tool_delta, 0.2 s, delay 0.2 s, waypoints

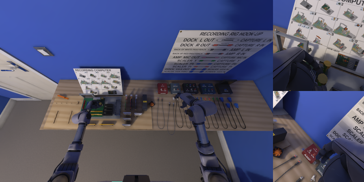R 331 680 212, 0 100 0, -26 0 97, 62, tips 15 8 124, 24 85 125, 5 85 125, -11 40 66, -27 38 59. L -352 847 244, 63 72 29, 53 -13 -84, 13, tips 15 -27 124, 22 -65 126, 5 -45 63, -12 -43 56, -28 -40 51. Base. Head 0 66. Camera 926, 0 91 41, 100 0 0

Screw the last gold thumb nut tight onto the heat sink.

R500500500500500500501t500499500i500500500m500500500r500500500l499500499 L500500500500497501506t500504500i500495500m500501510r500502509l500502508 B500500500 E501500
